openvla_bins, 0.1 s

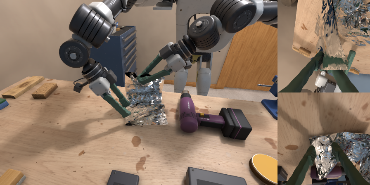R -50 59 513, 51 69 51, -8 -56 83, 40. L 14 -50 523, -73 50 45, 13 77 -63, 1. Camera 391, -1 -83 -56

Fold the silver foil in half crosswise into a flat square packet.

131 133 131 128 128 128 82 128 128 128 128 128 128 1
